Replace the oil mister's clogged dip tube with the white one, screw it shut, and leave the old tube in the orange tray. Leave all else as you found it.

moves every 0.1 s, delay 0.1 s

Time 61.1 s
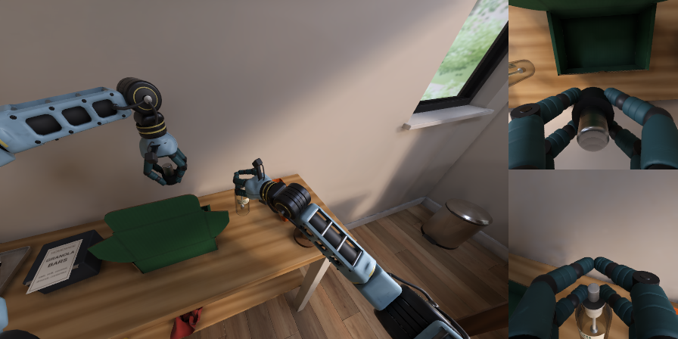C537 R486595360438529573576500565000t518493631i519508631m481514631r481487631e571606269 L437581347500600500403500474023t519519630i519480630m481484630r481515630e392533286

Rt500473499i500527500m500526499r500474499 L504499500i503532482m504529484r503469481
Rm500516499r500484499 L522500504500498500500i503532482m504529484r503469481
R501501498t500495499m500507499 L543502510500497500500i503532482m504529484r503469481
R502511498503500502500m500502500r500498500 L561504515500496500500i503532482m504529484r503469481
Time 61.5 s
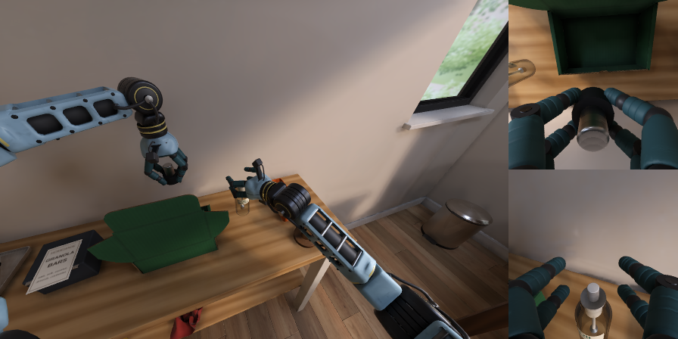C537 R486595360438530573576500565061t518461631i519538632m481539631r481461631e571606269 L439581347500600500403500474023t519519630i519480630m481484630r481515630e393532286

R503523498505500504500 L570505518501495500500t499479492i503534481m503531483r503467480
R503532497507500506500 L573505518501495500500t499477489i503537477m503534479r503464475
R502536496508500507500 L573505518501495500500t499474487i503541473m503538475r503460471
R502538496508500507500e497519476 L572505517501495500500t498473486i503542471m503539473r503459469e562495528
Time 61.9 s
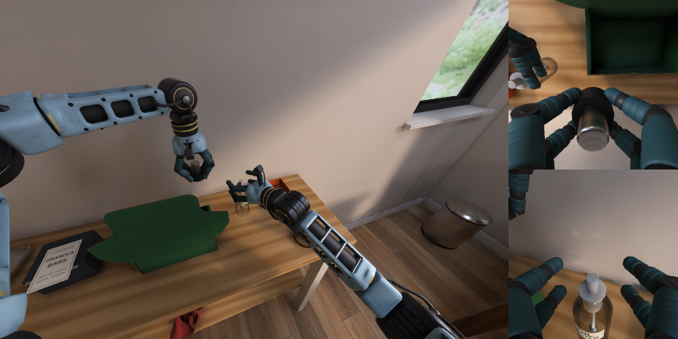C537 R487600360437525574576500565065t518459631i519541631m481541631r481460631e572609266 L458582352500600500405499469022t519519630i519480630m481484630r481515630e406528296

R502539496508500507500e494519477 L570507516501495499500i503542471m503539473r503459470e563499524
R502539496508500507500e493516479 L560512514501495499500i503542471m503539473r503460471
R502537496508500507500e495512484 L548517511501495499500i503542471m503539473r503460471
R502529497507500506500e497507490 L530516507t499473487i503542471m503539473r503460471
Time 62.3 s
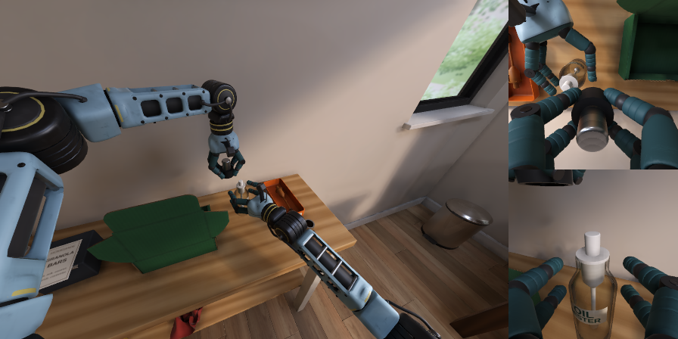C537 R487612359436514575576500565065t518459631i519541631m481541631r481459631e570615259 L479584358499600500407499464022t519518630i519480630m481484630r481514630e425527304

R502520498e498504495 L516513503501497499500i503542471m503539473r503460471
R501511498e499501498 Li503542471m503539473r503460471
Lt498478491i503537478m503533480r503466478
Lt498482493i503532483m504529485r503470483
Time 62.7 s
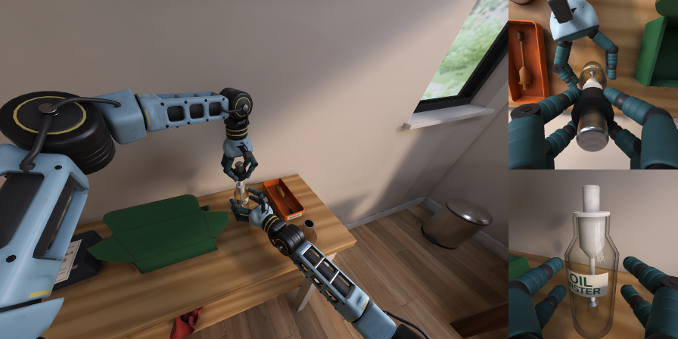C537 R487619359435506576576500565065t518459631i519541631m481541631r481459631e569617255 L486589360500600500408500461022t519518630i519480630m481484630r481514630e431529306

Li503532483m504529485r503469482
L500500499i503532483m504529485r503469482
Li503532482m504529484r503469481
Li503532482m504529484r503469481
Li503532482m504529484r503469481
R499498499 Li503532482m504529484r503469481
Li503532482m504529484r503469481
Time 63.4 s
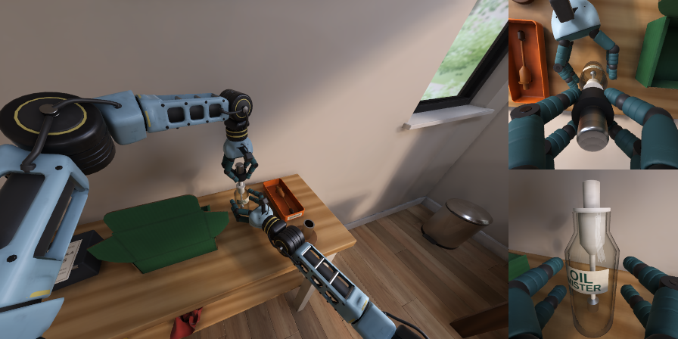C537 R487620359435506576576500565065t518459631i519541631m481541631r481459631e569617255 L486589360500600500408500460023t519519630i519480630m481484630r481514630e431529306

L499499498i503532482m504529484r503469481
Li503532482m504529484r503469481
Li503532482m504529484r503469481
Li503532482m504529484r503469481
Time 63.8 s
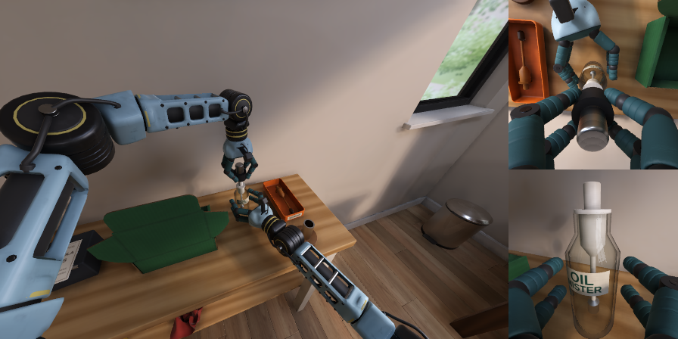C537 R487620359435506576576500565065t518459631i519541631m481541631r481459631e569617255 L486589360500600500408500460023t519519630i519480630m481484630r481514630e431529306

Li503532482m504529484r503469481
Li503532482m504529484r503469481
Rt500505500i500495500m500495500r500505500 L501500499i503532482m504529484r503469481
R500499497501500501500 L501502499i503532482m504529484r503469481
Rt500505500m500495500 L501503500i503532482m504529484r503469481
Rt500505500i500495500m500495500r500505500 L500504500i503532483m504529484r503469482
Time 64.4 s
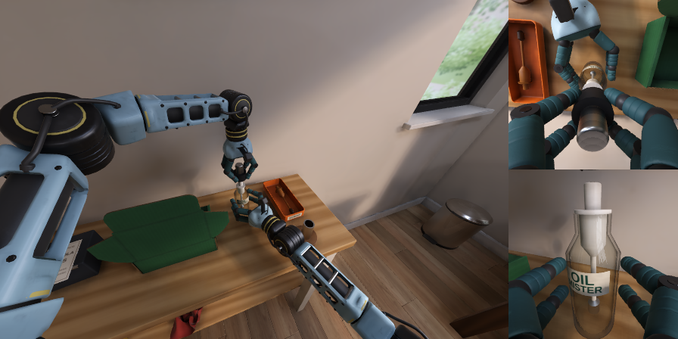C537 R487620359435505576576500565057t518464631i519537631m481537631r481463631e569617255 L486590360500600500408500460023t519519630i519480630m481484630r481514630e431529306

R501499498t500505500i500495500m500495500r500505500 L500504500499500500500i503532483m504529484r503469482
Rt500505500i500495500m500495500r500505500 L500504499i503532482m504529484r503469481
Rt500501500i500500499m500501500r500505500 L500504499i503532482m504529484r503469481
Rt500506499i500491499m500491499r500510499 Li503532483m504529484r503469482
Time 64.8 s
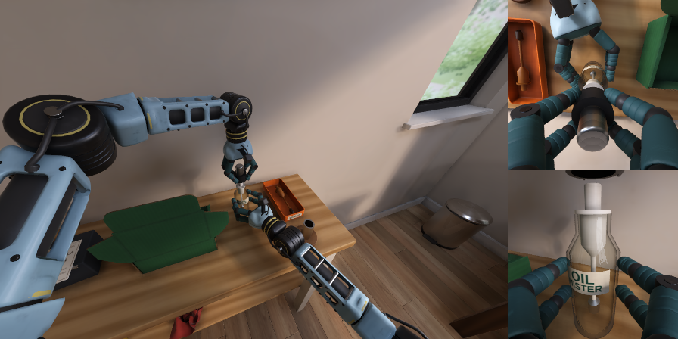C537 R487620358435505576576500565050t518468631i519534631m481534631r481467631e569617255 L486591360500600500408500460023t519519630i519480630m481484630r481514630e431530307

Rt500519495i500471492m500471492r500528492 Li503532483m504529484r503469482
Rt500530489i500454480m500454480r500543480 Li503532483m504529484r503469482
Rt500532487i500451475m500451475r500547475 Li503532482m504529484r503469481
Rr500546476 Li503532482m504529484r503469481
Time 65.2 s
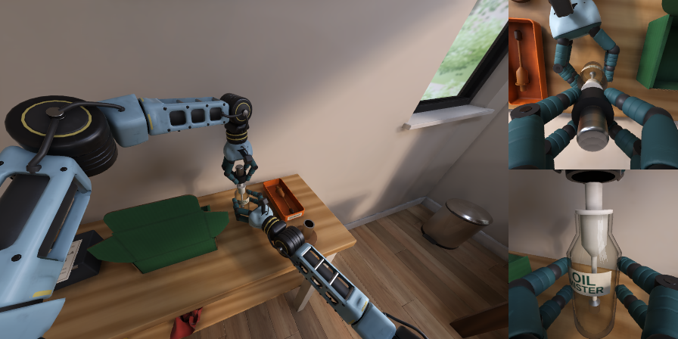C537 R487620358435505576576500565046t518470630i519532631m481533631r481470631e569617255 L486592360500600499408500460023t519519630i519480630m481484630r481514630e431531307

Li503532483m504529484r503469482
Li503532483m504529484r503469482
Li503532483m504529484r503469482
L501500498i503532483m504529484r503469482
L502501498501500501500i503532483m504529484r503469482
L503503497i503532483m504529484r503469482
L502507498i503532483m504529484r503469482
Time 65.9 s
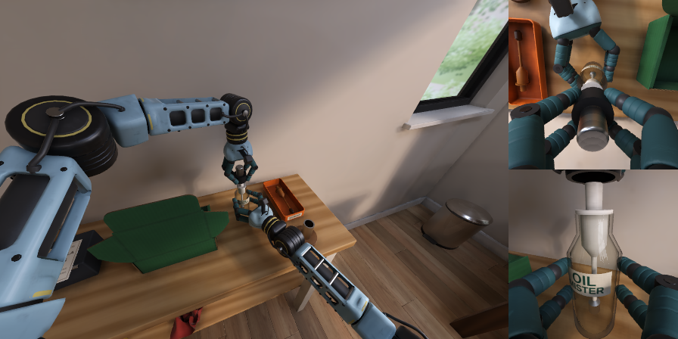C537 R487620358435505576576500565045t518471630i519532631m481533631r481470631e569617255 L486592360500600500408500460023t519519630i519480630m481484630r481514630e431531307

L501510498i503532483m504529484r503469482
L500513498i503532483m504529484r503469482
L500514499i503532483m504529484r503469482
L500514499i503532483m504529484r503469482
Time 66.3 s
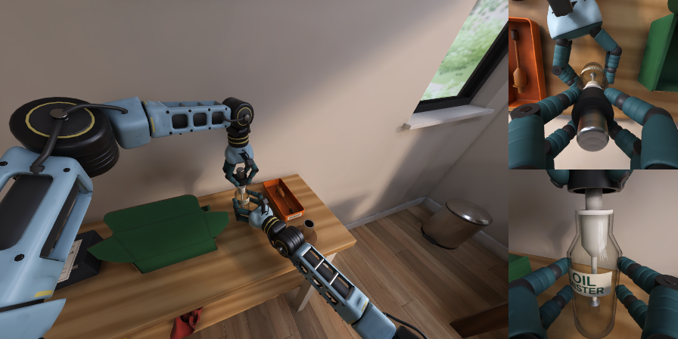C537 R487620358435505576576500565045t518471630i519532631m481533631r481470631e569617255 L487595360499600500408499460023t519519630i519480630m481484630r481514630e432531307

L500512499i503532483m504529484r503469482
Li503532483m504529484r503469482
Lt499478491i503536479m503533481r503466478
Lt499475489i503539475m503536477r503462474
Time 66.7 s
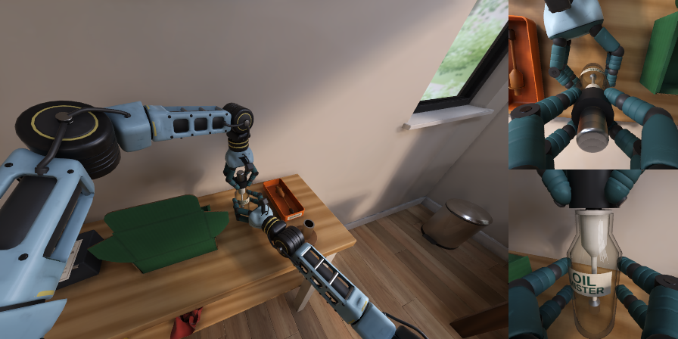C537 R487620359435505576576500565045t518471630i519532631m481533631r481470631e569617256 L487598360500600500408500460022t519519630i519480630m481484630r481514630e432533308

Lt499473487i503542471m503540473r503459470
Li503542471m503539473r503459470
Li503542471m503539472r503460470
L501502499i503542472m503539473r503460471
L501495499i503542471m503539473r503460470
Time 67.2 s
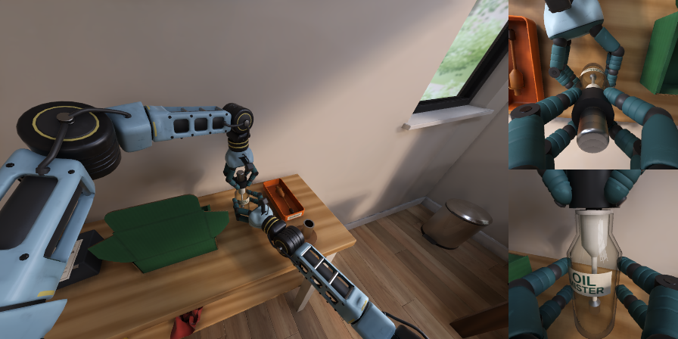C537 R487620359435505576576500565045t518471630i519532631m481533631r481470631e569617256 L487598360500600500408500460021t519518630i519480630m481485630r481514630e432533308

L501489499i503542471m503539473r503460470
L500482498t498473487i503542471m503539473r503460470
L500480498t498478490i503536478m503533480r503465477
L500484498t498482493i504532483m504528485r504470483
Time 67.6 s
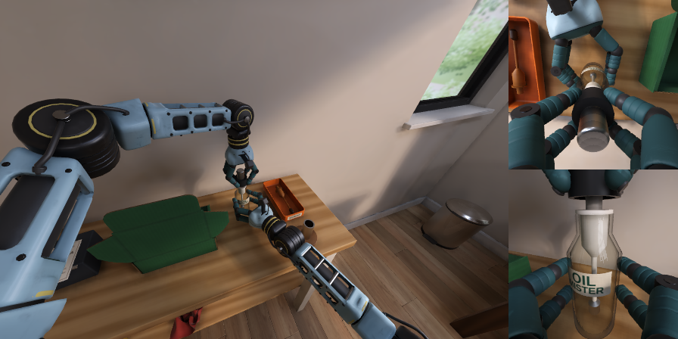C537 R487619358435505576576500565045t518471630i519532631m481533631r481470631e569617255 L487595360499600500408499460022t519518630i519480630m481485630r481514630e432532307

L501490499i504532483m504528485r504470483
Li504532483m504528485r504469482
Li504532483m504528484r504469481
Li504532483m504528484r504469481
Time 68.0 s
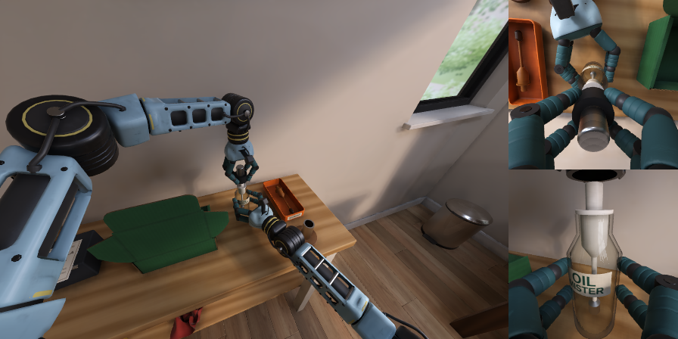C537 R487620358435505576576500565045t518471630i519532631m481533631r481470631e569617255 L487592360499600500408499460022t519519630i519480630m481484630r481515630e432530307

Li504532483m504528484r504469481
Li504532483m504528484r504469481
Li504532483m504528484r504469481
L500500498i504532483m504528484r504469481
L500502497500500499500i504532483m504528484r504469481
L500505497i504532483m504528484r504469481
L500508498i504532483m504528484r504469481
L501511498i504532483m504528484r504469481
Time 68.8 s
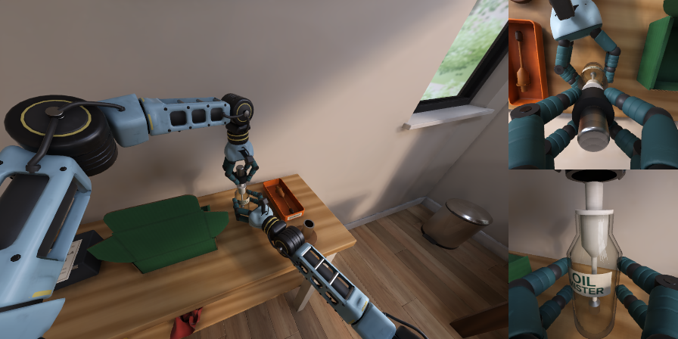C537 R487620358435505576576500565045t518471630i519532631m481533631r481470631e569617255 L487592360500600500408500460022t519519630i519480630m481484630r481515630e431530307

L501514499i504532483m504528484r504469481
L501515499i504532483m504528484r504469481
L500514499i504532483m504528484r504469481
L500511498i504532483m504528484r504469481
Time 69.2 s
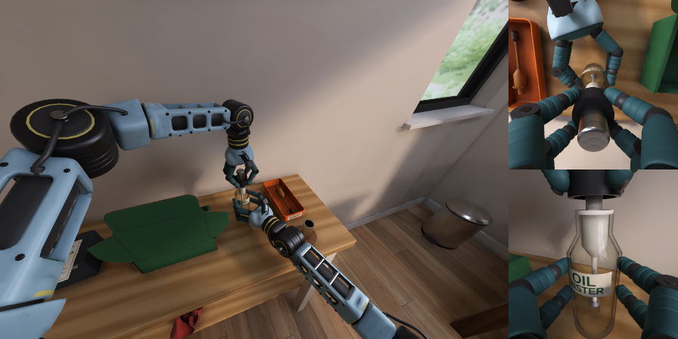C537 R487620358435505576576500565045t518471630i519532631m481533631r481470631e569617255 L487596360500600500408500460022t519519630i519480630m481484630r481515630e431532307

Li504532483m504528484r504469481
Li504532483m504528484r504469481
Lt498480491i504533481m504530482r504467479
Lt498477489i503537477m504534479r503463475
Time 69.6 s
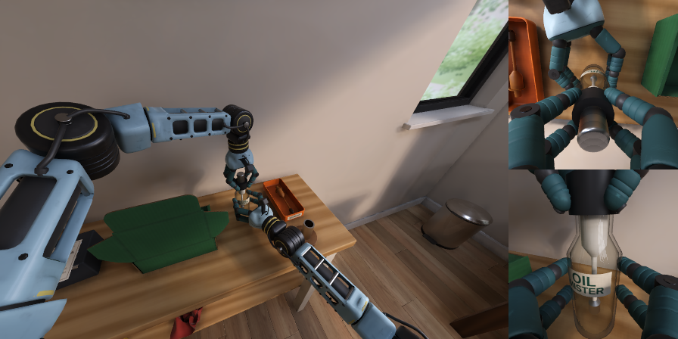C537 R487620358435505576576500565045t518471630i519532631m481533631r481470631e569617255 L487599360500600500408500460022t519519630i519480630m481484630r481515630e431533308

Lt499474487i503540473m503538475r503460471
L500501499t499473487i503542472m503539473r503459469
L500503499i503542472m503539473r503460470
Rt500530489 L500505499i503542472m503539473r503460470
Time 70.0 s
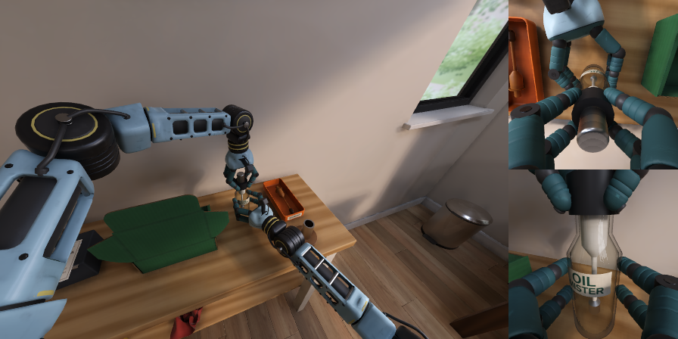C537 R487620358435505576576500565045t518471630i519532631m481533631r481470631e569617255 L487599360500600500408500460022t519518630i519480630m481485630r481514630e431533308

L500508499i503542472m503539473r503460470
L500510499i503542472m503539473r503460470
L500510499500513500500i503542471m503539473r503460470
L500510500500534501500i503542471m503539473r503460470
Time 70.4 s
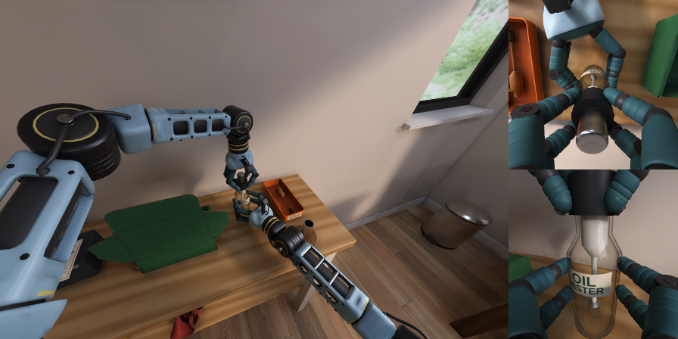C537 R487620359435505576576500565045t518471630i519532631m481533631r481470631e569617256 L487599360501600500408501461021t519518629i519480630m481485630r481514630e431533309

L500510500501555501500t499473486i500541474m500540472
L500510500501569501500
L500504499501575500500
L499504499500577500500
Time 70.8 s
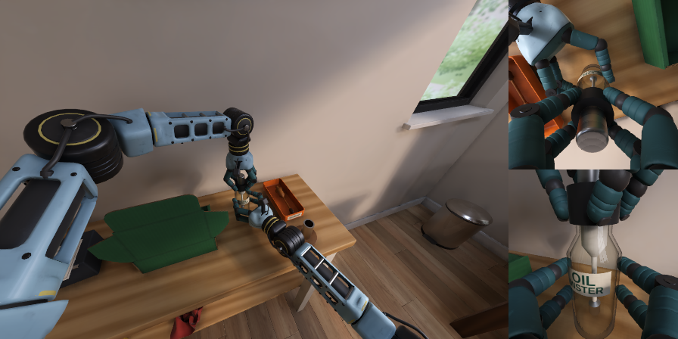C537 R487620359435505576576500565045t518471630i519532631m481533631r481470631e569617256 L487601360500600500401500514021t520518629i519480630m481485630r481514630e430536309

L499504499500577500500
L499504499500578501500
L499504499501578501500e500506502
L498504499500578501500
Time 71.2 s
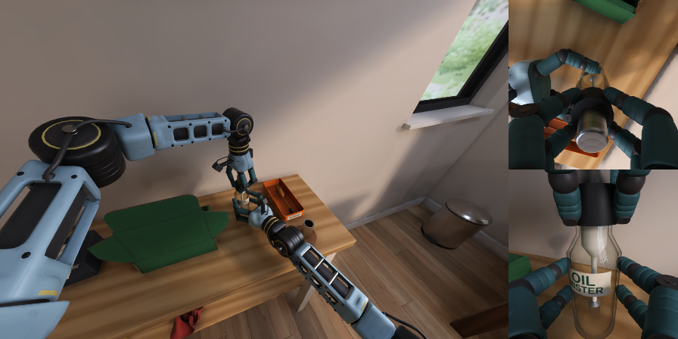C537 R487620359435505576576500565045t518471630i519532631m481533631r481470631e569617256 L487601360501600500443500582021t520518629i519480630m481485630r481514630e429539310

L498504500500578501500
L498504500500578501500
L498504500501578500500
L497504500501578500500
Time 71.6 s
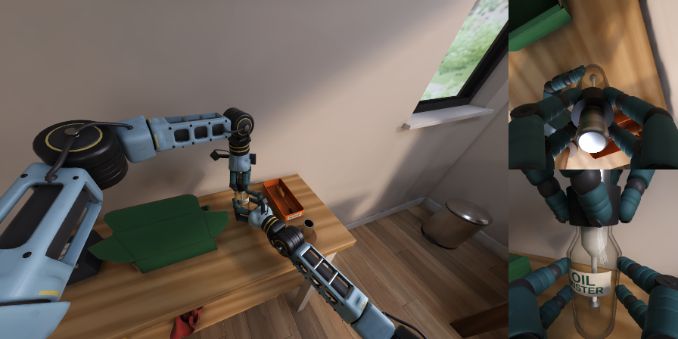C537 R487620359435505576576500565045t518471630i519532631m481533631r481470631e568617256 L487601360500600500522500598021t520518629i519480630m481485630r481514630e429540310

L497504501501577500500
L498504501501577500500
L498504501501578500500
L498504501501578500500e499505501
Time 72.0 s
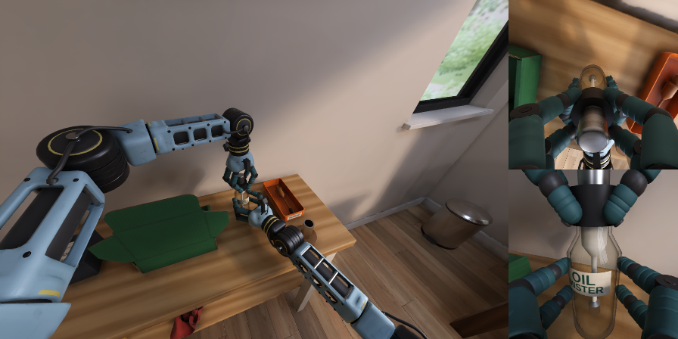C537 R487620359435505576576500565045t518471630i519532631m481533631r481470631e569617256 L487601360501600500586500550021t520518629i519480630m481485630r481514630e428543311

L498504501501578500500
L499504501501578500500
L499505501501578500500
L500504502501578500500
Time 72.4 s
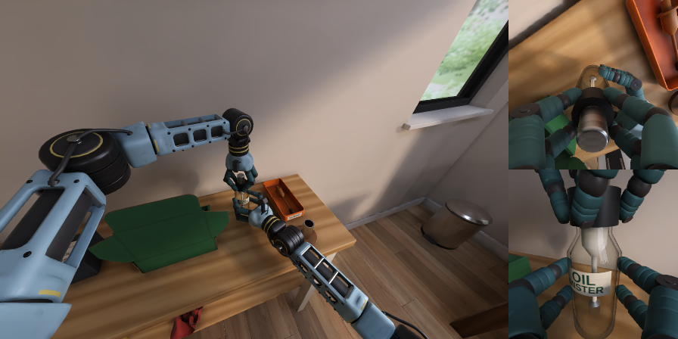C537 R487620359435506576576500565045t518471630i519532631m481533631r481470631e569617256 L487601359500600499596500471021t520518629i519480630m481485630r481514630e428544311

L500504502501578500500
L500504502501578500500
R500500498501500500500 L500504501501577500500
L500504501500577500500e500504500
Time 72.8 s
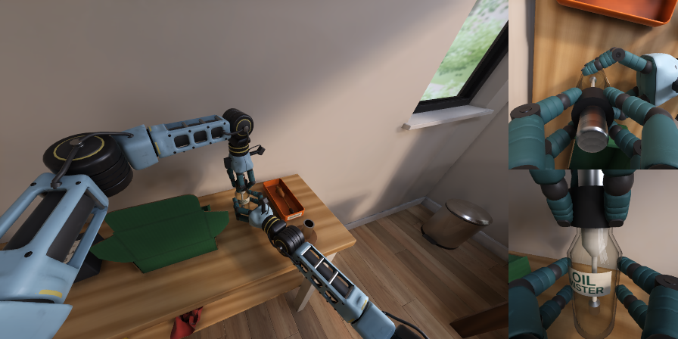C537 R487620359435505576576501565045t518471630i519532631m481533631r481470631e569617256 L487601360500600500543500410021t520518629i519480630m481485630r481514630e428546312

L500504501500578500500e501504501
L501504501500578500500e502503501
L501504500500566500500
L501504500500544500500
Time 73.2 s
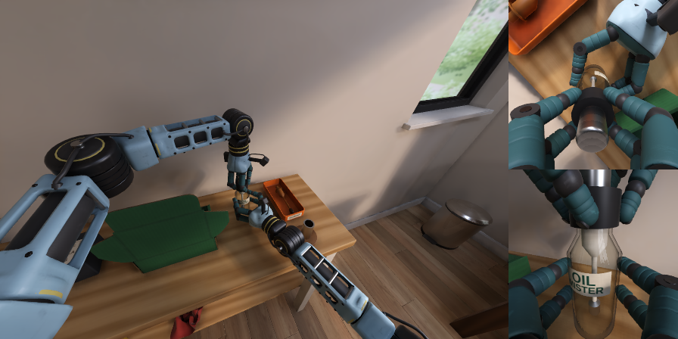C537 R487620359435505576576500565045t518471630i519532631m481533631r481470631e569617256 L487601360500600500464500407021t520518629i519480630m481485630r481514630e428547312

hold
hold
Li501542473m501539473
hold
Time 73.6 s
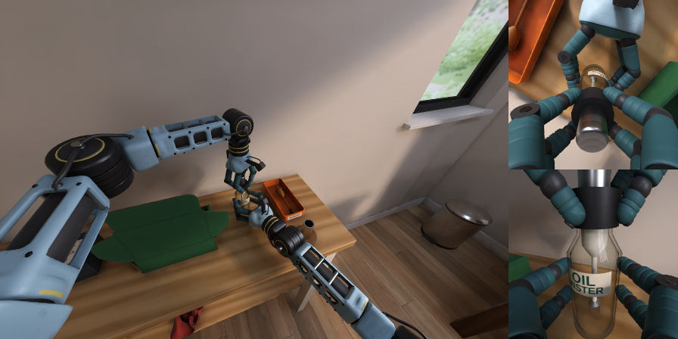C537 R487620359435505576576500565045t518471630i519532631m481533631r481470631e569617256 L487601360500600500439500421021t520518629i519480630m481485630r481514630e428547312

hold
L500501499t499485494i500524489m500522489r500477488
L500498499t500499500i500499500m500501500r500499500
L501497498t500502500i500498500m500498500r500502500
L501498497500496500500t500504500i500496500m500496500r500503500
L501498496500476500500t499507500i500494500m500490500r500511500
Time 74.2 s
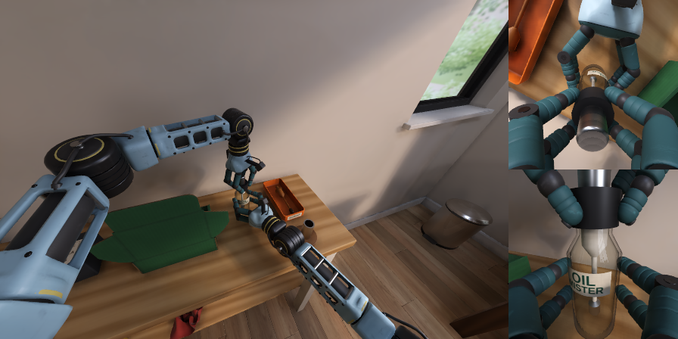C537 R487620359435505576576500565045t518471630i519532631m481533631r481470631e569617255 L487601360500600500439500421026t520520630i519478630m481483630r481516631e427547311

L501498497500452500500t499509501i500492501m500488501r500513500
L500499498500433500500t499506501i500494501r500511500
L500499498500423500500t499502501i500499501m500496501r500504500
L500499498500420499500
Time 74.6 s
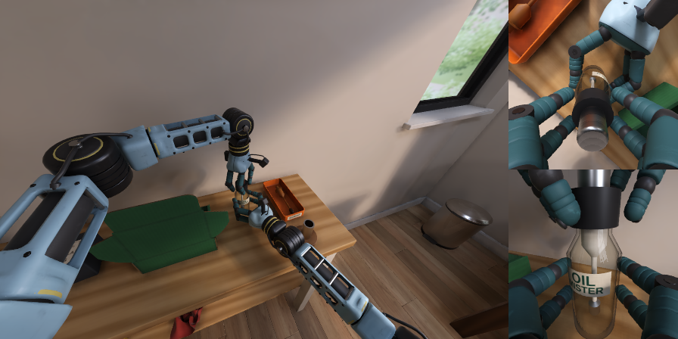C537 R487620358435505576576500565045t518471630i519532631m481533631r481470631e569617255 L487601359500600500473500404041t519528630i519471631m481473631r481528631e427546311

L500499498500419499500e502494500
L500499499500418500500
L500500499500418500500
L500500499500418500500
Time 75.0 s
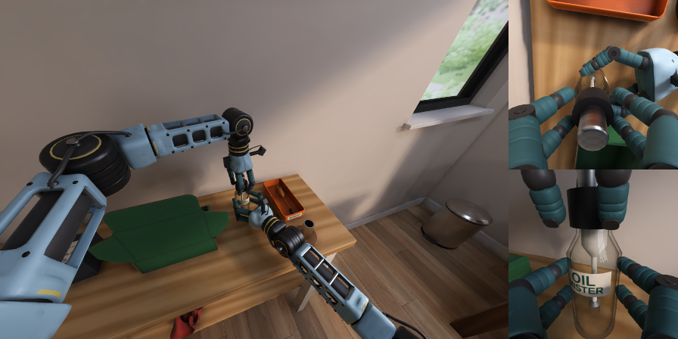C537 R487620358435505576576500565045t518471630i519532631m481533631r481470631e569617255 L487600359500600500555500416040t519528631i519472631m481472631r481529631e427545311

L500499499500418500500
L500499499500418500500
L500500499500418500500
L501500499500418500500e504493499
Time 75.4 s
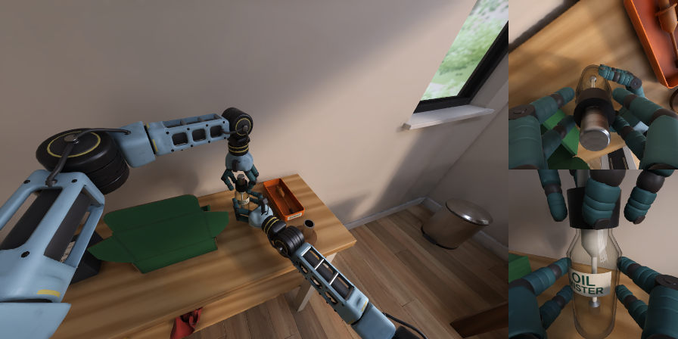C537 R487620358435505576576500565045t518471630i519532631m481533631r481470631e569617255 L487600359500600500599500489040t519528631i519472631m481472631r481529631e427543310

L501499498500418500500
L500499499500418500500
L500499498500418500500
L500499499500418500500
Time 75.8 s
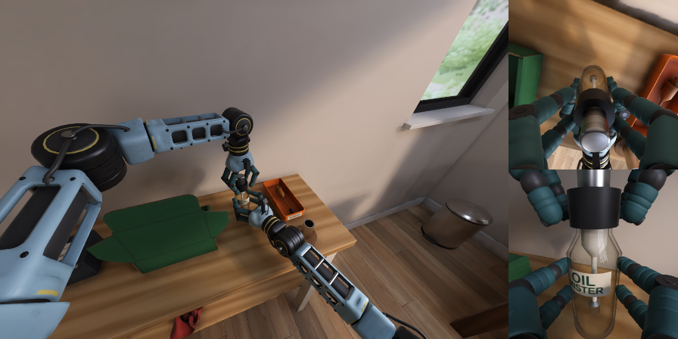C537 R487619358435505576576500565045t518471630i519532631m481533631r481470631e569617255 L487600359500600500572500569040t519528631i519472631m481472631r481529631e428541310

L500499499500418500500
L500500499499418500500e506492499
L501500499499418500500
L500499499500418500500
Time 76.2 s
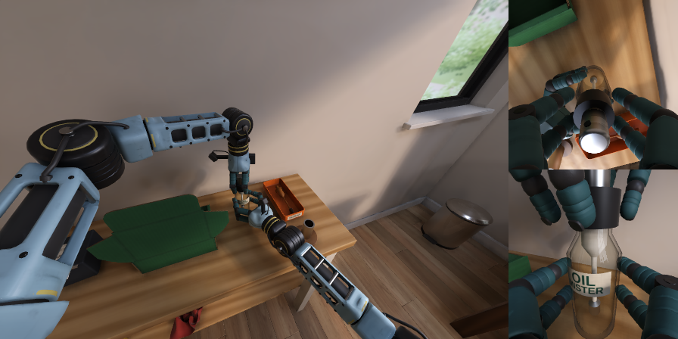C537 R487619358435505576576500565045t518471630i519532631m481533631r481470631e569617255 L487600359500600500493500600040t519528631i519472631m481472631r481529631e428539310

L500499499500418500500
L500499499500418500500
L500500499500418500500
L500500499499418500500
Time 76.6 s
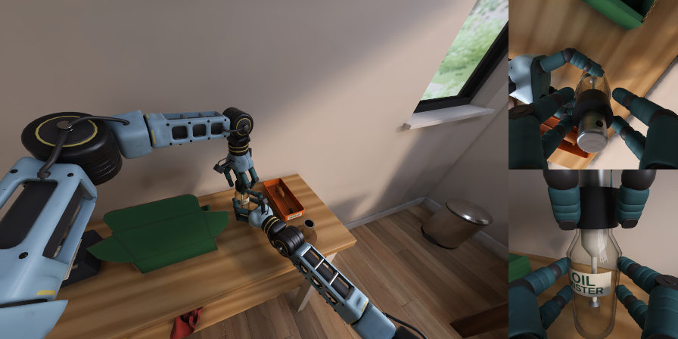C537 R487619358435505576576500565045t518471630i519532631m481533631r481470631e569617255 L487600359500600500419500559040t519528631i519472631m481472631r481529631e429536309

L500499499500422500500
L500499499500442500500
hold
L500499498500485500500
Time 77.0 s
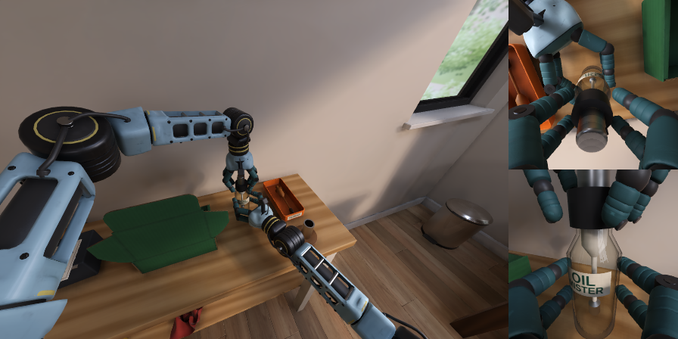C537 R487619358435505576576500565045t518471630i519532631m481533631r481470631e569617255 L487600359500600500402500481040t519528631i519472631m481472631r481529631e430534308

hold
hold
hold
hold
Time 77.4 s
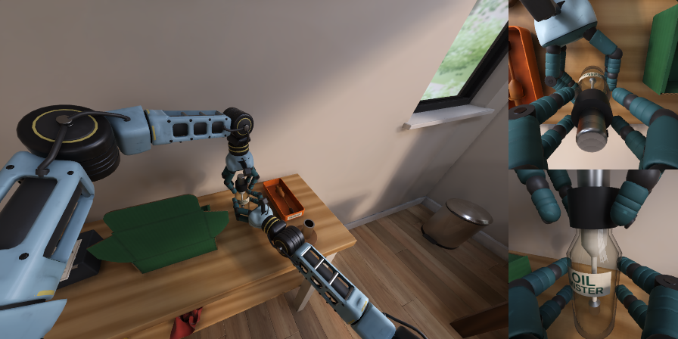C537 R487619358435505576576500565045t518471630i519532631m481533631r481470631e569617255 L487600359500600500405500468040t519528631i519472631m481472631r481529631e430534308

Lt500495500i500505500m500506500r500496500
hold
Lt500495500i500505500m500506500r500496500
Lt500495500i500505500m500506500r500496500
Lt500495500i500505500m500501500r500496500
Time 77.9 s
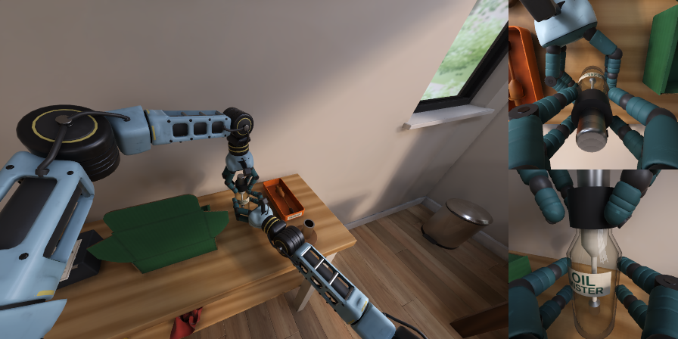C537 R487619358435505576576500565045t518471630i519532631m481533631r481470631e569617255 L487600359500600500405500468031t519523631i519476631m481476631r481525631e430534308

L500500499t500495500i500505500r500496500
Lt500495500i500501500r500496500
L500500499500501500500t500501500r500496500
L500500499500507500500r500496501
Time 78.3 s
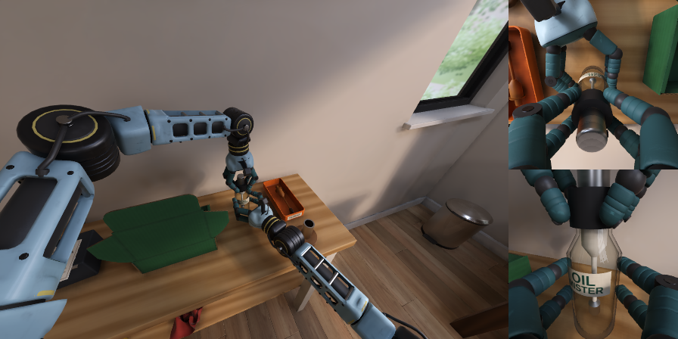C537 R487619359435505576576500565045t518471630i519532631m481533631r481470631e569617255 L487600359500600500405500469023t519518631i519479632m481477632r481521631e430534308

L500500499500516500500t500494498i500510497m500510497r500493498e502500501
L500500499500536500500t500481493i500527488m500527489r500476489
L500500499500555500500t500476489i500536481m500536482r500467482
Rt500529490m500452475r500546475 L500499499500569500500m500533483
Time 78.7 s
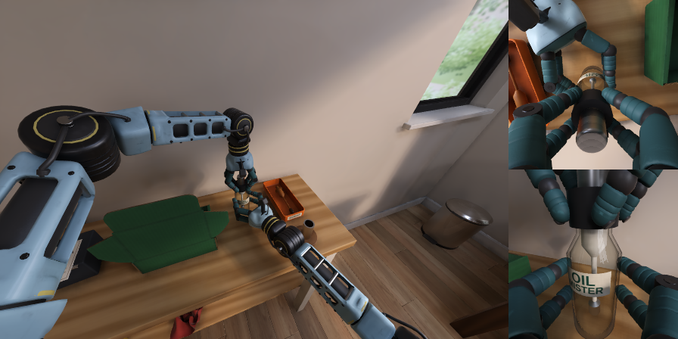C537 R487620358435505576576500565045t518471630i519532631m481533631r481470631e569617255 L487601359500600500401500490019t519516630i519481631m481480631r481518630e430534308

L500499499500576500500t499477488i500537478m500536479r500465479
L500499499500579500500t499474486i500540474m500539476r500462475
L501499498501580500500t499472484i500543469m500542471r500459471
L501499498501581500500
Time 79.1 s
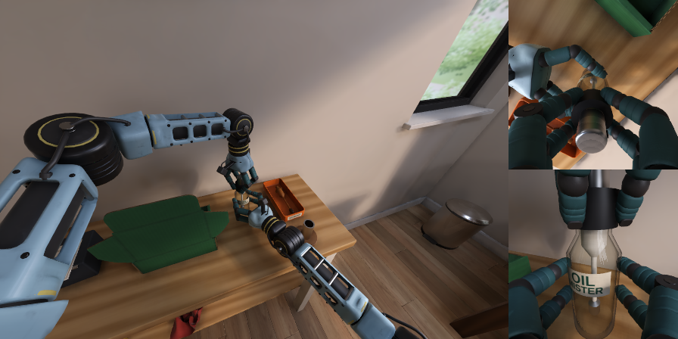C537 R487620358435505576576500565045t518470630i519532631m481532631r481470631e569617255 L487601359500600500423500564017t519515630i519482631m481481630r481517630e429537309

L501499498501581500500i500543470m500542472e500506502
L500499499500581500500
L500499499500581500500
L500499499500581500500
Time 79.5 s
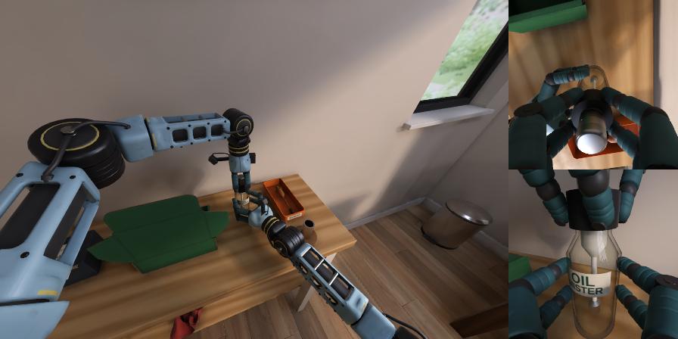C537 R487619358435505576576500565045t518470630i519532631m481532631r481470631e569617255 L487601359500600500499500600016t520515629i519482630m481481630r481517630e428539310

L500499498500581500500
L500499498500580500500
L500499498501580500500
L500499498501580500500e499505501
